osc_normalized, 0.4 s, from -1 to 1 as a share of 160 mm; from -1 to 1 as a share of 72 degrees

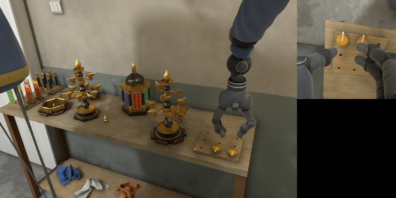R 687 -498 119, -1 0 -100, -35 94 0, 37, tips 0 -31 177, 15 29 178, -15 29 178. Camera -69 -799 643, 65 62 -44, 67 -74 -6

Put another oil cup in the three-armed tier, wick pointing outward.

[-0.001, -0.076, -0.181, 0.000, -0.003, 0.016, 0.51, 0.000, 0.000, 0.000, 0.000, 0.000, 0.000, 0.000, 0.000, 0.000]
